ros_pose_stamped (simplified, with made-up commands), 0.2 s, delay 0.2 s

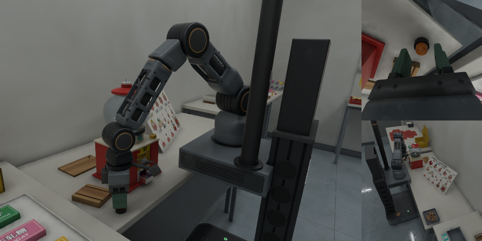R 223 436 45, 0 -1 -100, -69 72 0, 48. Base. Camera -221 855 464, 50 -82 -29, -85 -53 5
pose: {position: {x: 0.2233, y: 0.4357, z: 0.0450}, orientation: {x: 0.373, y: -0.928, z: 0.003, w: 0.002}}
gripper: {position: 0.0477}
base: {forward: 0.0000, left: 0.0000, turn_left: 0.000}

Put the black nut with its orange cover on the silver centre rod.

pose: {position: {x: 0.2233, y: 0.4358, z: 0.0136}, orientation: {x: 0.373, y: -0.928, z: 0.002, w: 0.001}}
base: {forward: 0.0001, left: 0.0000, turn_left: 0.000}
